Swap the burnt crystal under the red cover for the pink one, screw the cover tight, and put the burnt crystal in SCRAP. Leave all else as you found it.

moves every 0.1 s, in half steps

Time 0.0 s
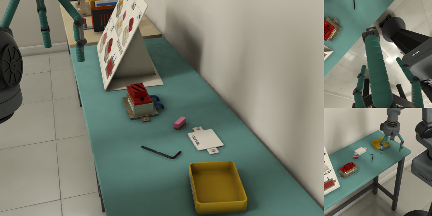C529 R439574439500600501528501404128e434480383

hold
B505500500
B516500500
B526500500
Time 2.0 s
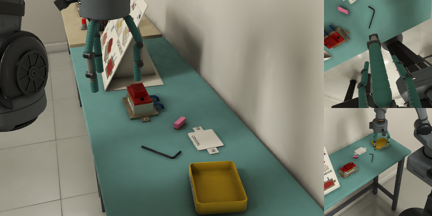C529 R472589442499600500556500417095e451483394

R593584497501466498460
R593584497501466498460
R593584497501466498460
R589582500504466497460
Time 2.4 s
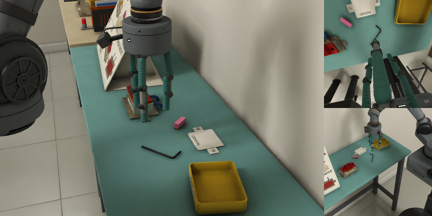C529 R492607441499600499575500434059e466492405

R583576499504470497464
R559560498501480498500
R531542500
R513520502502498496500
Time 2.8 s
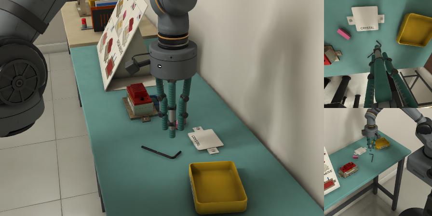C529 R503619441499600499583500444027e477502410

hold
hold
hold
hold
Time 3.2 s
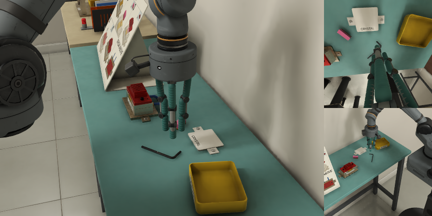C529 R504619441500600500583500444027e477502409

R507520495
R514538489
R516538490
R510530494
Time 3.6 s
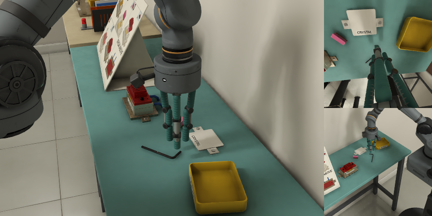C529 R506626439500600500583500444027e480506410

R504526497500500500500
R500526500
R499526502
R500524500
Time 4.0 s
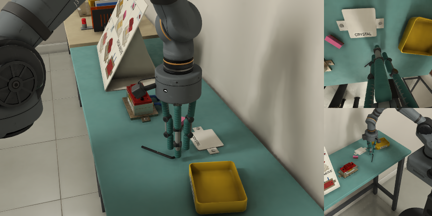C529 R506632439500600500583500444027e483510412

R500522500
R500520500
hold
R500504500
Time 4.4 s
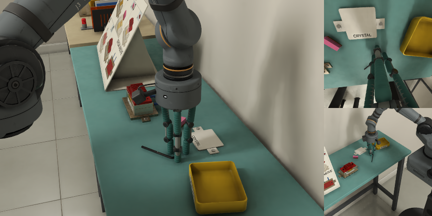C529 R506634439500600500583500444027e484513413

R500504500
hold
R498504499499500502490
R500504500499500502490
R500504500499498502473
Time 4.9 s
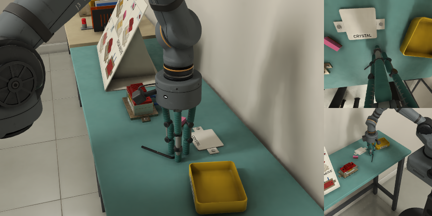C529 R507635439500600500583500444022e484513413

hold
hold
hold
hold
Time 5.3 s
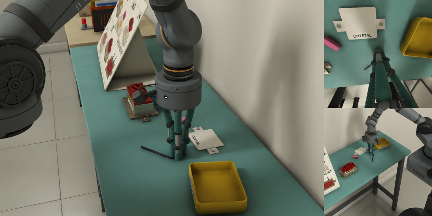C529 R506635439500600500583500444011e484513413

hold
hold
hold
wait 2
R498476499
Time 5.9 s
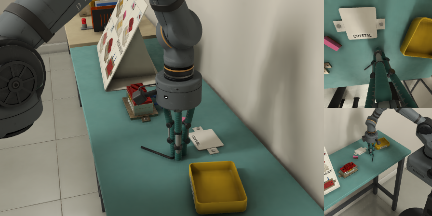C529 R506634439500600500583500444011e484513413

R498448499497500496500
R497430501488500483500
R496426503476498468500e431454521
R490440511464496451500e412480550
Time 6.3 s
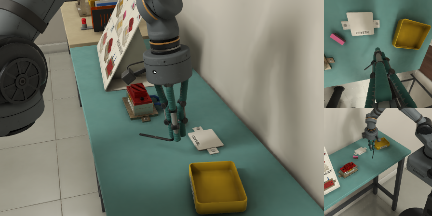C529 R505620439516598489582480446011e475503413

R485456517459496439500e404508575
R479464525456494431500e399536613
R470464537452494422500e387570640
R461464546450492417500e376600657
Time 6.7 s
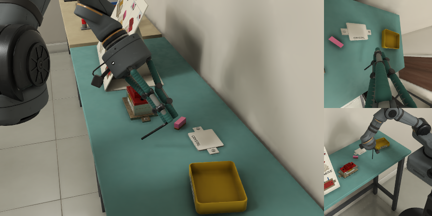C529 R500612445561569461559427465010e453510435

R456464547453492416500e377630656
R460476540458492423500
R470498529464494437500
R481518515477496457500
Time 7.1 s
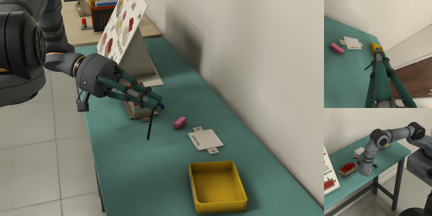C529 R492609452586517451515401492010e432539463

R491530504
R498526499499498497500
hold
hold
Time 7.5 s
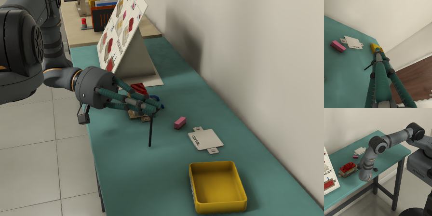C529 R491613452587512452511401494010e429549467

hold
R500504500
R500506500
R500504500
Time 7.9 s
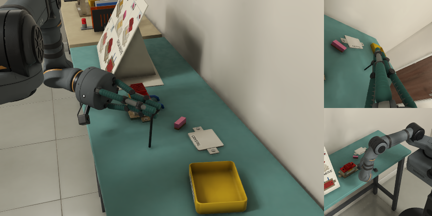C529 R491614452587512452511401494010e429550467

R500502500
hold
hold
R500504500
R500506500
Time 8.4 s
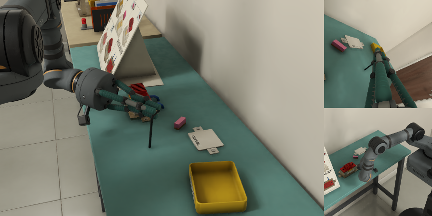C529 R491614452587512452510401494010e429550467

hold
hold
R499506502
R494506504
R484506510502500505500
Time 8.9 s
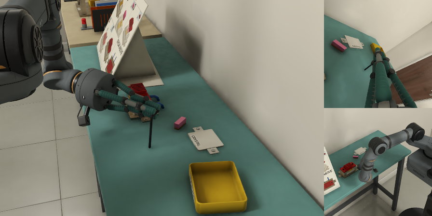C529 R491614453587511452510401494010e429551467

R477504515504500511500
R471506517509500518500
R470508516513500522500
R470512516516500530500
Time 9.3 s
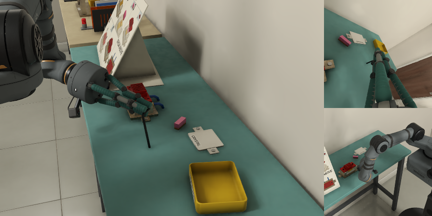C529 R484614456585524453520403488010e426544466

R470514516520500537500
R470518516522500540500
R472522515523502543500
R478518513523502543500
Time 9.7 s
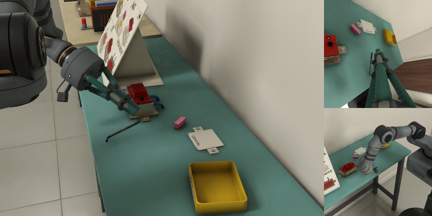C529 R478618460574553459547415474002e428529458

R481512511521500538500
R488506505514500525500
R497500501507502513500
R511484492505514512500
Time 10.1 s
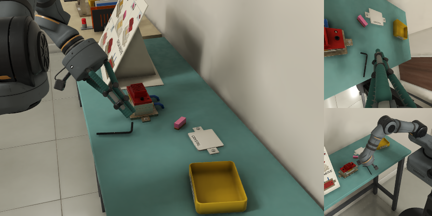C529 R475619461562571466562429465002e434520451

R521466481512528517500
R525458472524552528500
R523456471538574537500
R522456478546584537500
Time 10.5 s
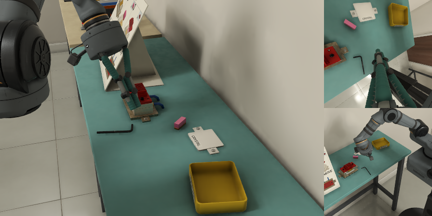C529 R480611456533587463555450433002e450509439

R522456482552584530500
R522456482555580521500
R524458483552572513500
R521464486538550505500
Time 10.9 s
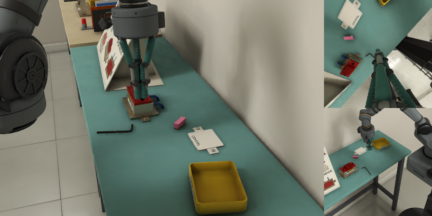C529 R485601452502600491509491401002e463497413

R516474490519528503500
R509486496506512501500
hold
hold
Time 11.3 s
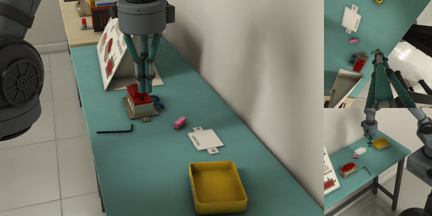C529 R488597451500600500496500400002e463494405

hold
R496482507500490500500
R492472516500474500526
R485504530500442500500
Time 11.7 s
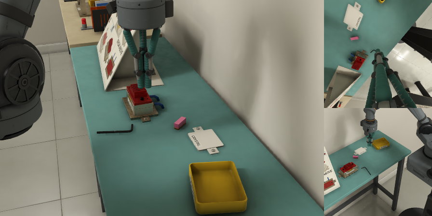C529 R487594452500600501506501400003e463493405

R477546542500412500500e501530543
R474568552500400500500e502542555
R474570552500398500500e500544558
R472570551500396500500
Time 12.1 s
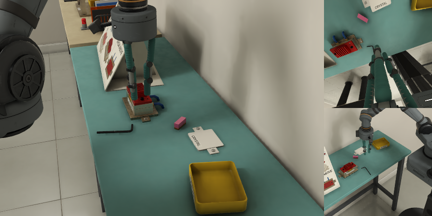C529 R482606462500600500569500428028e463501417

R473572549502398501500
R482570536502406501500
R491566522502416501500
R496556509502446501500
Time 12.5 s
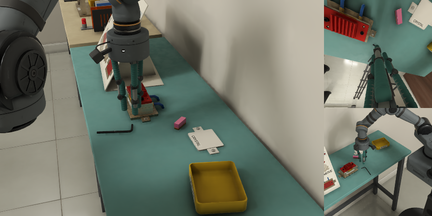C529 R477622471500600499600500492028e463510428

R498542504502476501500
R500520500503492499500
hold
R500498500
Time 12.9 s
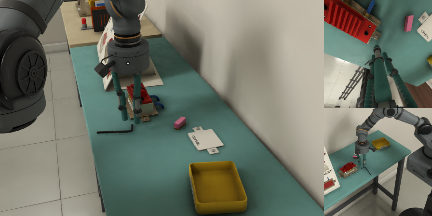C529 R477627471500600500600500503028e463513430

hold
hold
R500520500499500502500
R501538498
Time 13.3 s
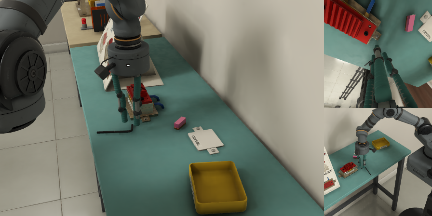C529 R477630471500600500600500503028e463515430

R500538500
R500526500
R500512500
hold
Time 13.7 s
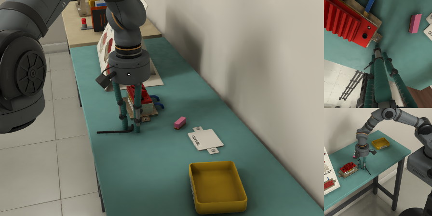C529 R477634471500600501600500503028e464518432

R500506500
hold
R500506500497500501472
hold
R500504500
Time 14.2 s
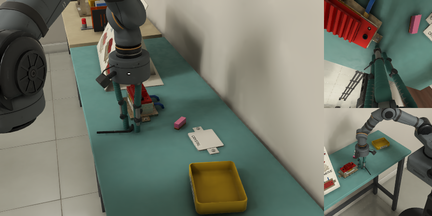C529 R477634472500600500600500503022e464518432

hold
hold
hold
hold
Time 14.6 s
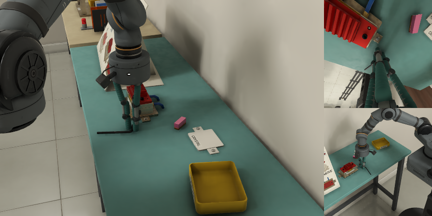C529 R477635471500600500600500503011e464519432

R500502500500500500500
hold
hold
hold
hold
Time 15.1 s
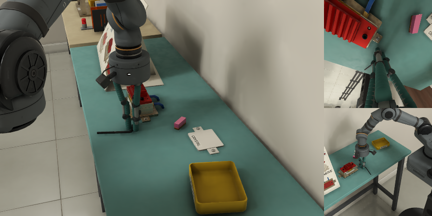C529 R477635471500600500600500503011e464518432

R500472500
R501440498499500497500
R503418499499502484500
R506414496498506468500e448448470
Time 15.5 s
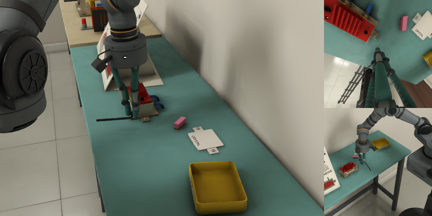C529 R478621471508600500600492501011e461511429

R519430489496510445500e428468475
R534448481495514426500
R547458477494514414500
R564462470492516404500
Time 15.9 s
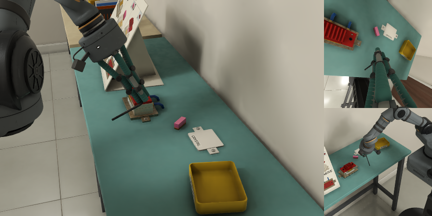C529 R486610466558581493581442493011e445508427

R573466465488516398500
R572470464485516396500
R555486471486514408500
R531514482488510431500
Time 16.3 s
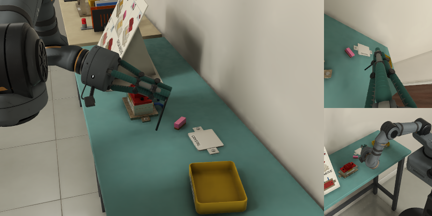C529 R499606459594525478525403495010e434532445

R514532489492504458500
R504538493496500482500
R500530496
R500514500
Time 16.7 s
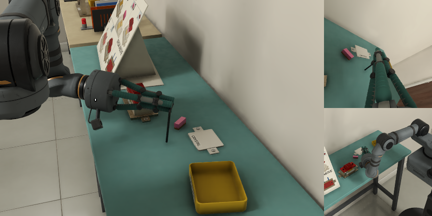C529 R500613457596512476511401498010e432550452

hold
hold
hold
R500504500
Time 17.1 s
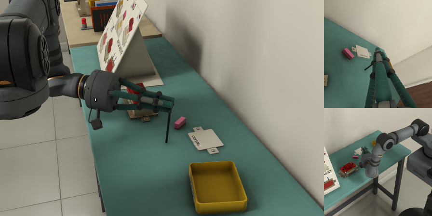C529 R500613458596512476512401497010e432550452

R500506500
R500504500
hold
hold
R500504500
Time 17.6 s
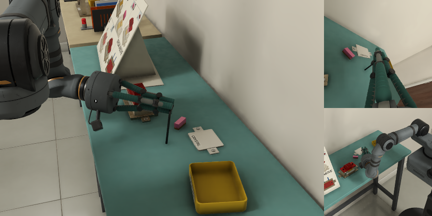C529 R500614458596512476512401497010e432550452

R500506500
R500506500
hold
hold
R497506501
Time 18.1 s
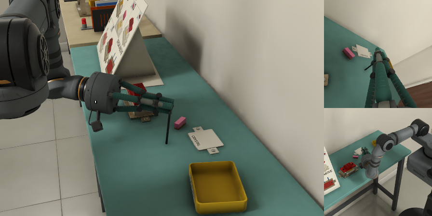C529 R500614458597512477511401498010e432551453

R493506501
R485506504502500505500
R475506505504502511500
R470506507506502519500
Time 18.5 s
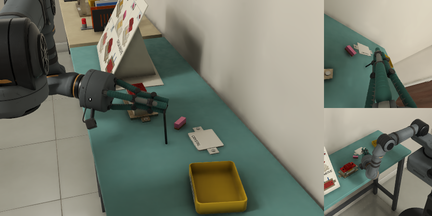C529 R496614459596516476516401496010e430550453

R467508508507500526500
R467512508508500533500
R467514508510500538500
R468520506511502546500e517434457
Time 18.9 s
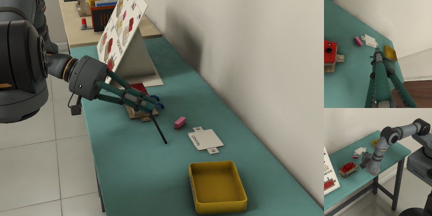C529 R488616461588541478540409490010e429537448

R469522504513502549500e526434453
R474516507512500547500e531434451
R479512505511500541500
R487508503506500528500
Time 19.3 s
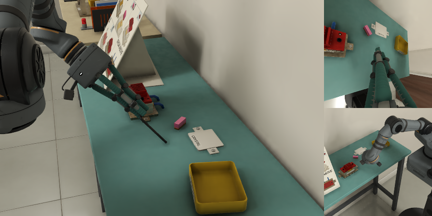C529 R483619462571568483566427483010e434524438

R497502501504502515500
R512484495503514513500
R525464486506528519500
R531456482517552533500
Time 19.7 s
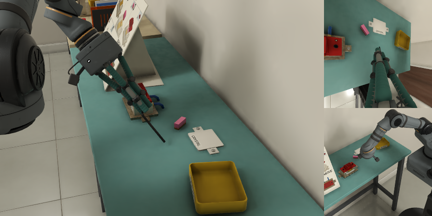C529 R486614460558578476572437470010e441518435

R530456479527574545500
R529458483537582547500
R526458488544582542500
R526456488548580533500
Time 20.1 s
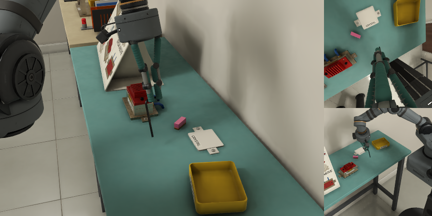C529 R492605457513597481552477418010e462508423

R528456489546574525500
R524462492533552514500
R519474494519528507500
R508488497
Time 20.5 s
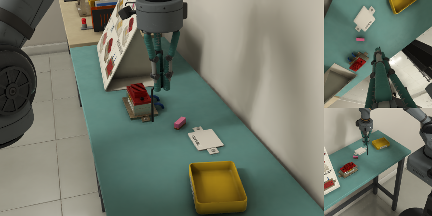C529 R497597455500600500523500403010e469503408

R503496499
hold
hold
R493492514500518500500
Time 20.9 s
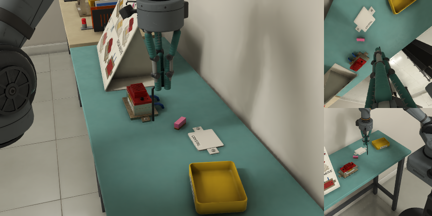C529 R497597455500600500521500402010e469503407

R484482528500540500500e493506514
R478484538501566498500
R477490542501588498500
R476492544501596498500
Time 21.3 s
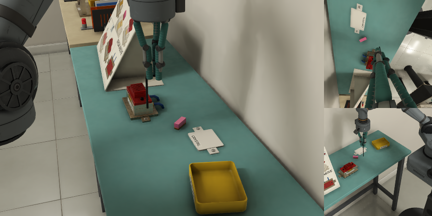C529 R492594464501600500467501406010e467504412

R476492544501598498500
R476492544503598499500
R476492544503598499500
R477492542501600498500e487516530
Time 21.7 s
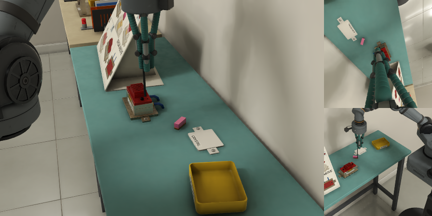C529 R487592473501600501412502453010e465506418

R476494544499600497500e487518536
R476492544499594497500e487516536
R478494540499584497500e488514537
R483502529501558498500e492516525
